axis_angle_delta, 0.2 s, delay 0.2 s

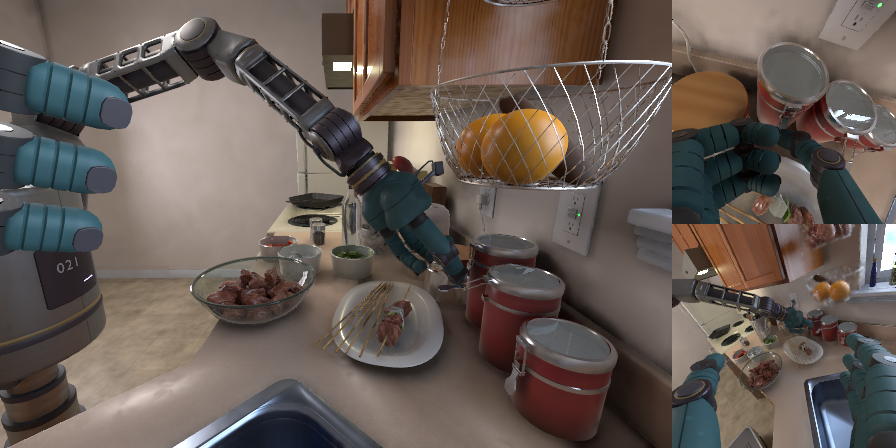R 576 -468 380, 63 74 -25, 67 -67 -31, 202, tips 0 -119 232, 37 116 235, 0 116 235, -37 116 235. L 1031 -145 111, 65 -12 -75, 9 -97 23, 0, tips 0 -1 231, 37 -18 174, 0 -18 173, -37 -18 174. Camera 799 -712 355, 1 97 -25, 100 -1 0

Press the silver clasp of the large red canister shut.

right position: 0.0 0.0 0.0; rotation: 0.55 0.07 0.83 0.2
left position: 1.3 0.0 -0.1; rotation: -0.22 -0.97 0.03 0.4; thumb: 0.0 0.2 0.1; index: 0.0 0.0 0.0; middle: 0.0 0.0 0.0; ring: 0.0 0.0 0.0
